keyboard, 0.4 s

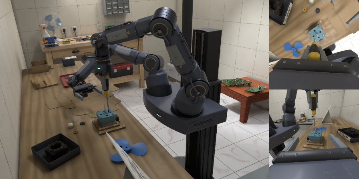R -273 509 1183, 62 7 -78, -78 0 -63, 110. L -164 401 1038, 0 100 0, 25 0 97, 29. Base. Camera 640, -2 38 92, 100 5 0

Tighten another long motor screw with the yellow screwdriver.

L> a24 r2 s2 q45 x29
